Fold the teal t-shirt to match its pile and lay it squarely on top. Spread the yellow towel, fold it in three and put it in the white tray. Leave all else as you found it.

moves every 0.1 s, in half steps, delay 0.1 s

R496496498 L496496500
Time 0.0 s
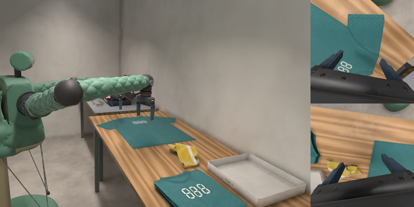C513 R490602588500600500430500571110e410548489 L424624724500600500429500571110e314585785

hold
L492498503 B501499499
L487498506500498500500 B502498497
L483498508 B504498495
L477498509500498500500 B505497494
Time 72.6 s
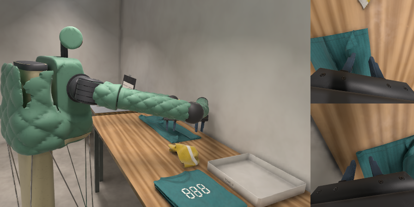C513 R589647663498600498408498460039e551577544 L536645651500600500401500488040e427589717

R500510504502496498500 L506522451500468500497
R500508502502496498500 L505518457500472498497
R496506500 L504512467500478498500
R496504500 L501508478500484500500
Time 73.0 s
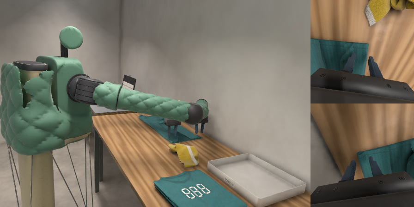C513 R590650664499600499409499458039e551578544 L538649642500600500406500466037e431595710

L500504486
hold
hold
hold
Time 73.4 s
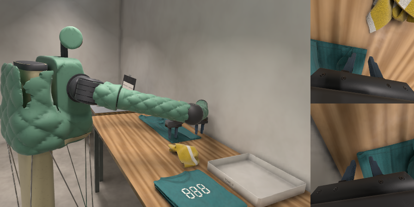C513 R590652664499600500410499457039e550579544 L539652637500600500410500457037e433596707

hold
hold
R498498500 L496496500
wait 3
R496500500500498498500 L498500500
R494504499500498498496 L500506502500500500496
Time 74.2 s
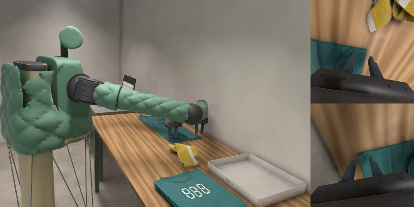C513 R590652664499600500410499457039e550579544 L538651638500600500410500457037e432596707

R494510499 L500512502e507506489
R494512499 L502516502500500500494e505506489
R492514499502500500497 L502516504
R492514499502500500496 L502516502
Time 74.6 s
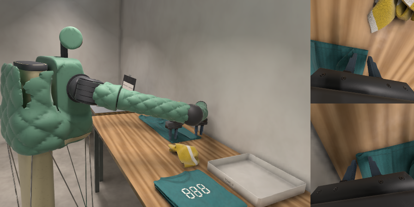C513 R589655664500600499410500456035e550580544 L539654638500600500410500457031e433597707

R494512497 L500512502500498498500
R494506499500500498500 L500506502
L498502502500500500497
hold
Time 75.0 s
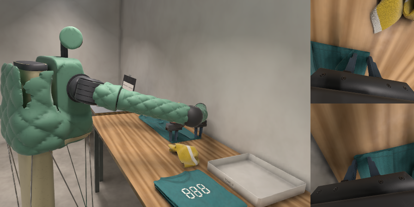C513 R589658664501600500410501457031e550582544 L540658639500600500410500456031e432598706

hold
hold
R498498500 L498498498
R498502500 L498500498
R496504500 L498504500500500500503
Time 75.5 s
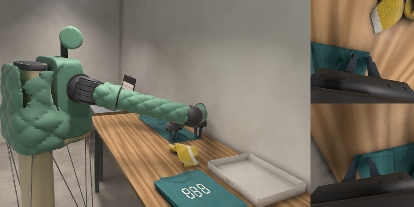C513 R588658664501600500410501456031e550582544 L540658639500600500410500457028e432599706

R496504500 L498504500500500500503
R498502500 L496504500500500500503
R498504500 L496504500500500500503
R498504498500500500497 L498502500500500500494
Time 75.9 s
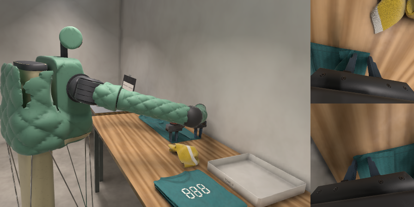C513 R588659664501600500410501456031e550582544 L540659639500600500410500457031e432599706

R496502498 L500502500
R496504498500500500495 L500502502500500500497
R496504498 L500502502
R496504498500500500496 L500502502500500500497
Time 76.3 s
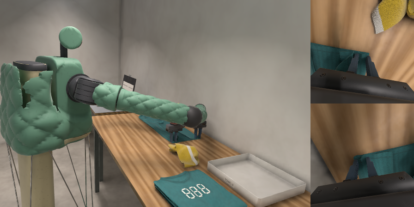C513 R588659664500600500410500456024e550583544 L540660639500600500410500457022e433599705

R494504499
R496502497500500498496 L500502502500500500497
R494502497 L500504502
R494504499500500500496 L500502502500500500496
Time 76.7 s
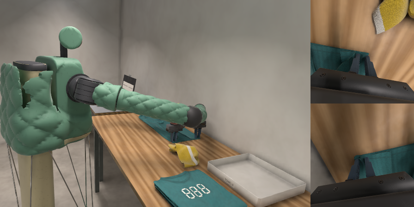C513 R588659663501600500410500456017e550583544 L541660639500600500410500457016e433599705

L500502502
R496504497500500500496 L500502502500500500497
R494502497 L500504502
R494502497500500500495 L500502502500500500495
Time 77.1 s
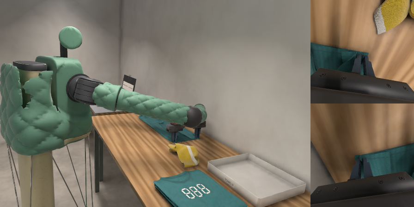C513 R587659663501600500410500456009e550583543 L541660639500600500410500457008e433599705

R494504497 L500502502
L500504502
hold
L498502500
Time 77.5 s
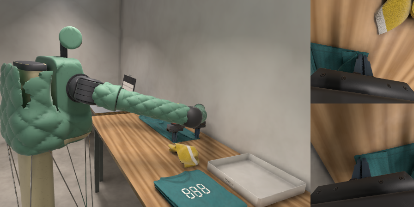C513 R586659663501600500410501456003e550583543 L542660640500600500410500457002e433599705

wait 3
R498502498500500500508 L496502500500500500508
R500500500 L494500499
R502500502500500502513 L494500497502500498513
R502498502 L492500497
R502498502498500502505 L492498497502500498505
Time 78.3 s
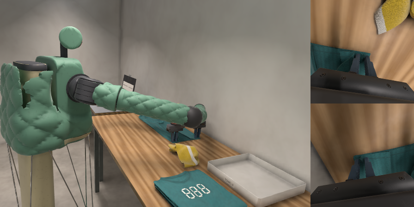C513 R587659663500600500410500456016e550583543 L542660639501600500410501457015e433599705

R502498502 L492500497
R502498502500500500505 L490500497500500500505
R504498502500500500500 L490498497500500500500
R504498502498500500505 L492498497500500498505
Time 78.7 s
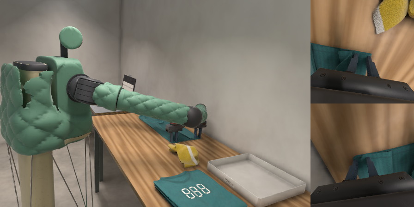C513 R588659664499600499410499456026e550583544 L541660639502600501410502457025e432600706

R504498502 L492500497
R502498502500500502504 L492500497502500498506
R504498502 L492498497
R504498502500500500505 L492500497502500498505
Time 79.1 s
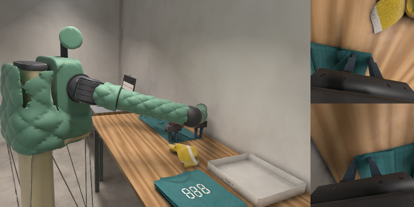C513 R589659664497600499410497456035e550583546 L539660638503600501410503456035e431600707

R502498502498500500500 L492500497
R502498502498500500505 L492498497500500500505
R502498502 L492498497500500498500
R500498502500500502500 L494498497
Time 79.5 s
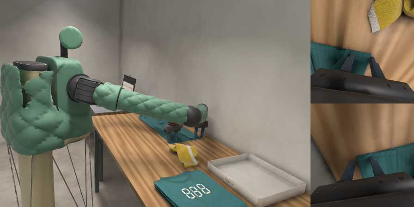C513 R590659665497600498410496456045e550583547 L538660638504600502410504456044e431600707

hold
hold
hold
L498490498
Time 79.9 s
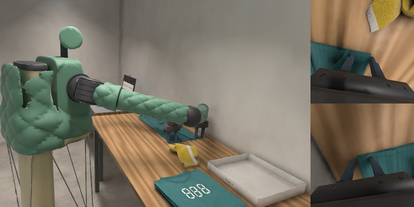C513 R591660665495600498410495456045e549583548 L538660638505600502410505456044e430601708

L496486498500500500509
L496486498
L494490499
L494496499
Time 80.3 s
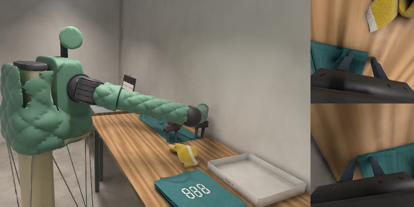C513 R591660665495600498410495456045e550583548 L537658637505600502410505456053e430600708

L494502499
hold
L496498498
hold
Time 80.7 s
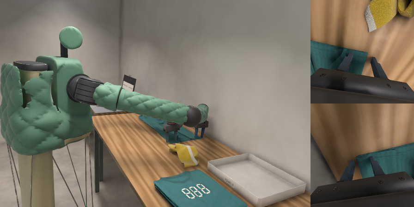C513 R591660665495600498410495456045e550583548 L537658637505600502410505456053e430600708

hold
L498498500
R498500500 L498500500
R498502500 L498502500
L498504500
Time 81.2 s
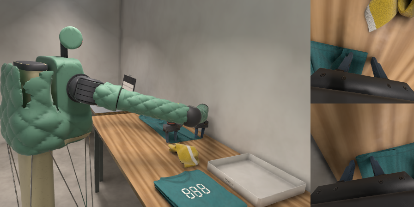C513 R591660665495600498410495456046e549583548 L537659637505600502410505456053e430601708

R498502500 L498504500
L498504500
R498504500 L498502500
L498504500
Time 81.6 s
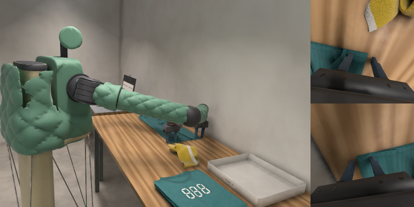C513 R591660665495600498410495456046e549583548 L537660637505600502410505456053e430601708

R498502500500500498496 L498504500500500500495
R496504498 L500504500
R496504498502500498492 L502502502500500498490
R494504499 L504502503502500498500
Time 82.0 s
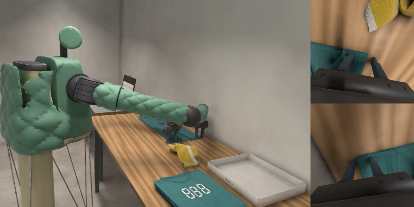C513 R590660665495600497410495456038e549584549 L537660637504600502410504456044e430601707

R494504499500500498496 L504502503502500500495
R494502497 L504502503
R494502497500500500496 L502502504500500498495
L502502504
